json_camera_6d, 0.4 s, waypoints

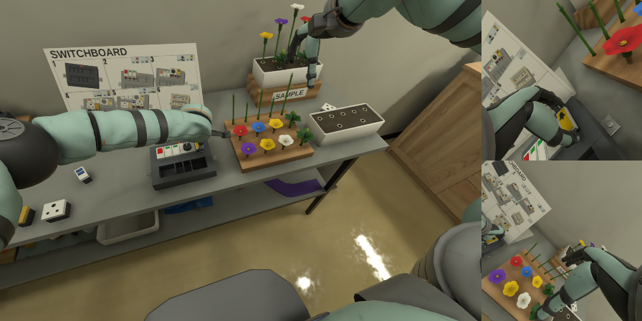R 125 -192 427, -4 59 80, -30 -77 56, 81, tips 13 -10 103, 18 89 104, 3 90 105. L -136 -58 657, -9 59 80, 29 78 -55, 46, tips 13 -9 105, 18 -68 105, 3 -68 105. Base. Camera 551, 4 -59 -81
{"right": {"position": [0.125, -0.192, 0.427], "rotation": [-0.952, 0.221, -0.212, -0.303, -0.774, 0.556], "gripper": 0.081, "thumb": [0.013, -0.010, 0.103], "index": [0.018, 0.089, 0.104], "middle": [0.003, 0.090, 0.105]}, "left": {"position": [-0.136, -0.058, 0.657], "rotation": [0.954, -0.182, 0.239, 0.287, 0.783, -0.552], "gripper": 0.046, "thumb": [0.013, -0.009, 0.105], "index": [0.018, -0.068, 0.105], "middle": [0.003, -0.068, 0.105]}, "base": [0.000, 0.000, 0.000]}

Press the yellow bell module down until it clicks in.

{"right": {"position": [0.126, -0.192, 0.427], "rotation": [-0.952, 0.221, -0.211, -0.303, -0.774, 0.555], "gripper": 0.081, "thumb": [0.013, -0.010, 0.103], "index": [0.018, 0.089, 0.104], "middle": [0.003, 0.090, 0.105]}, "left": {"position": [-0.134, -0.062, 0.641], "rotation": [0.954, -0.182, 0.238, 0.287, 0.783, -0.551], "gripper": 0.059, "thumb": [0.013, -0.003, 0.105], "index": [0.018, -0.074, 0.105], "middle": [0.003, -0.074, 0.105]}, "base": [0.000, 0.000, 0.000]}
